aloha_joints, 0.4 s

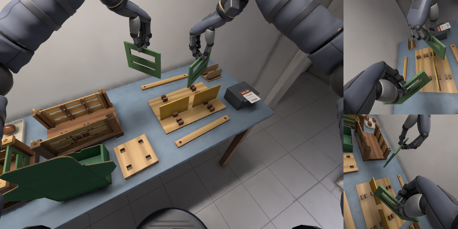R joints 92 30 -71 75 97 -80 -19, 609 -103 321, -3 -7 -100, 43 90 -8, 2, tips 13 36 125, 21 56 124, 4 52 122, -12 65 122, -27 67 110. L joints 92 30 -66 83 79 -85 17, 609 96 354, -7 6 -100, -82 56 9, 2, tips 16 -38 125, 22 -56 125, 5 -54 123, -12 -65 122, -28 -67 109. Torso joints 682. Base. Head 0 52. Camera 125 -3 607, 62 0 -78, 0 -100 0
[1.612, 0.520, -1.144, 1.455, 1.374, -1.489, 0.301, 0.02, 0.016, -0.038, 0.125, 0.022, -0.056, 0.125, 0.005, -0.054, 0.123, -0.012, -0.065, 0.122, -0.028, -0.067, 0.109, 1.605, 0.532, -1.234, 1.317, 1.689, -1.389, -0.326, 0.02, 0.013, 0.036, 0.125, 0.021, 0.056, 0.124, 0.004, 0.052, 0.122, -0.012, 0.065, 0.122, -0.027, 0.067, 0.110, 0.682, 0.000, 0.000, 0.000, -0.001, 0.901]

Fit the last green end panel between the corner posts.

[1.612, 0.526, -1.142, 1.460, 1.375, -1.490, 0.301, 0.00, 0.014, -0.047, 0.122, 0.021, -0.053, 0.124, 0.005, -0.049, 0.121, -0.012, -0.066, 0.122, -0.028, -0.067, 0.109, 1.604, 0.526, -1.232, 1.312, 1.691, -1.389, -0.335, 0.00, 0.014, 0.046, 0.122, 0.021, 0.054, 0.124, 0.005, 0.047, 0.119, -0.012, 0.065, 0.122, -0.027, 0.067, 0.110, 0.682, 0.024, 0.002, 0.195, 0.001, 0.901]
